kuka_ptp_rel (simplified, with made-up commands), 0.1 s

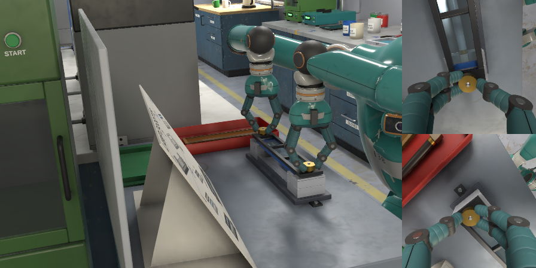R joints 80 100 -28 139 112 -95 -57, 338 -277 910, 0 0 -100, -56 83 0, 17, tips 0 -17 145, 12 16 146, -12 18 146. L joints 122 40 -67 105 -81 98 -120, 426 -17 906, 0 0 -100, -83 55 0, 16, tips 0 18 145, 12 -16 146, -12 -16 146. Torso joints 352. Base. Camera 1182 711 1334, -52 -79 -32, -83 56 -6

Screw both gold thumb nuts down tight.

R: PTP_REL {A1 0.35, A2 0.27, A3 -0.48, A4 -0.01, A5 0.15, A6 0.25, A7 12.67}
R: GRIP(2.0)
R: SET_thumb({thumb_x 0.0, thumb_y 2.8, thumb_z -1.8})
R: SET_index({index_x 0.0, index_y -2.6, index_z -1.7})
R: SET_middle({middle_x 0.0, middle_y -1.9, middle_z -1.9})
L: GRIP(2.0)
